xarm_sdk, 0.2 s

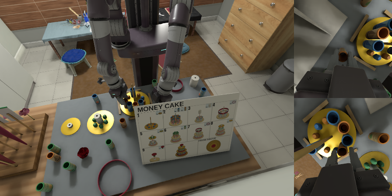R 410 -233 97, 7 16 -98, 92 -38 0, 36. L 500 -73 84, 11 -28 -95, -93 -37 0, 26. Base. Camera 885 -193 725, -58 11 -81, 22 97 -3
right.set_servo_cartesian([410.2, -233.4, 97.2, 179.8, -10.1, 67.6])
right.set_gripper_position(322)
left.set_servo_cartesian([500.4, -72.5, 84.4, -179.9, -17.7, -68.3])
left.set_gripper_position(235)
base.move(0.0, 0.0, 0.0)

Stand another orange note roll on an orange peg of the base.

right.set_servo_cartesian([413.9, -239.4, 124.1, 179.2, -10.0, 66.2])
left.set_servo_cartesian([491.2, -76.8, 118.4, -180.0, -17.6, -70.8])
left.set_gripper_position(217)
base.move(0.2, 0.1, 0.0)
